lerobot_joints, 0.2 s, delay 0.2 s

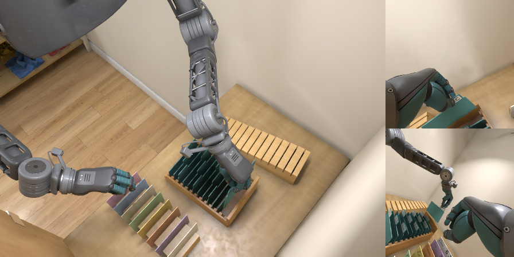R joints -41 18 5 127 77 -41 -69, 331 -177 300, 36 35 -86, 61 61 50, 10, tips 15 34 124, 24 59 125, 6 59 126, -10 40 66. L joints 17 12 -45 94 -9 -69 56, 529 35 252, 7 -7 -100, -99 -10 -6, 0, tips 15 -41 124, 24 -54 125, 7 -54 125, -10 -42 56. Torso joints 748. Base. Camera 693 -222 1063, -40 33 -86, 71 70 -7
{"right_j1.pos": -41.1, "right_j2.pos": 18.4, "right_j3.pos": 5.4, "right_j4.pos": 127.3, "right_j5.pos": 76.6, "right_j6.pos": -41.1, "right_j7.pos": -68.6, "right_grip.pos": 10, "right_thumb_x.pos": 15.1, "right_thumb_y.pos": 34.2, "right_thumb_z.pos": 124.4, "right_index_x.pos": 23.7, "right_index_y.pos": 58.7, "right_index_z.pos": 125.2, "right_middle_x.pos": 5.9, "right_middle_y.pos": 58.8, "right_middle_z.pos": 125.6, "right_ring_x.pos": -10.1, "right_ring_y.pos": 40.2, "right_ring_z.pos": 66.3, "left_j1.pos": 17.1, "left_j2.pos": 12.3, "left_j3.pos": -45.1, "left_j4.pos": 94.2, "left_j5.pos": -9.3, "left_j6.pos": -69.5, "left_j7.pos": 56.2, "left_grip.pos": 0, "left_thumb_x.pos": 15.0, "left_thumb_y.pos": -40.5, "left_thumb_z.pos": 123.8, "left_index_x.pos": 23.8, "left_index_y.pos": -53.8, "left_index_z.pos": 124.6, "left_middle_x.pos": 6.7, "left_middle_y.pos": -53.7, "left_middle_z.pos": 124.9, "left_ring_x.pos": -9.8, "left_ring_y.pos": -42.3, "left_ring_z.pos": 56.4, "t1.pos": 748.4, "forward.pos": 0.0, "left.pos": 0.0, "turn_left.pos": 0.0}

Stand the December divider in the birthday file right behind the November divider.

{"right_j1.pos": -41.1, "right_j2.pos": 18.4, "right_j3.pos": 5.4, "right_j4.pos": 127.3, "right_j5.pos": 76.5, "right_j6.pos": -41.1, "right_j7.pos": -68.6, "right_grip.pos": 10, "right_thumb_x.pos": 15.1, "right_thumb_y.pos": 34.7, "right_thumb_z.pos": 124.0, "right_index_x.pos": 23.7, "right_index_y.pos": 59.2, "right_index_z.pos": 124.9, "right_middle_x.pos": 5.9, "right_middle_y.pos": 58.3, "right_middle_z.pos": 125.1, "right_ring_x.pos": -10.2, "right_ring_y.pos": 39.9, "right_ring_z.pos": 66.6, "left_j1.pos": 16.8, "left_j2.pos": 12.0, "left_j3.pos": -45.6, "left_j4.pos": 92.1, "left_j5.pos": -10.3, "left_j6.pos": -67.2, "left_j7.pos": 56.6, "left_grip.pos": 1, "left_thumb_x.pos": 16.0, "left_thumb_y.pos": -51.1, "left_thumb_z.pos": 120.0, "left_index_x.pos": 22.8, "left_index_y.pos": -49.6, "left_index_z.pos": 123.0, "left_middle_x.pos": 6.0, "left_middle_y.pos": -49.4, "left_middle_z.pos": 122.6, "left_ring_x.pos": -9.8, "left_ring_y.pos": -41.9, "left_ring_z.pos": 56.7, "t1.pos": 748.4, "forward.pos": -0.2, "left.pos": 0.0, "turn_left.pos": 0.0}
